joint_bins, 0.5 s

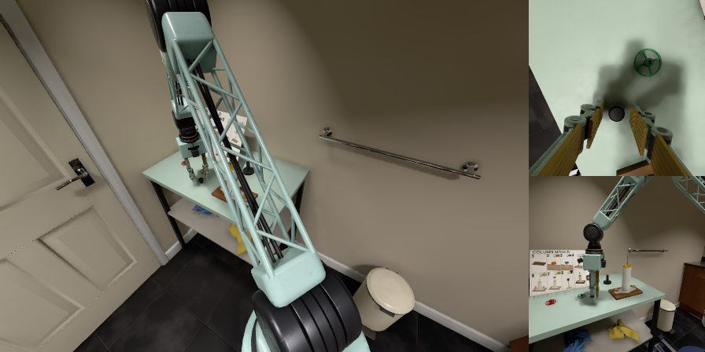R joints 28 49 94 0 37 1, 764 -398 37, 0 0 -100, -48 -88 0, 48. Torso joints 160. Camera 25 137 740, 41 -66 -63, -85 -53 0

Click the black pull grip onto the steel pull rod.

128 128 128 128 128 128 12 128
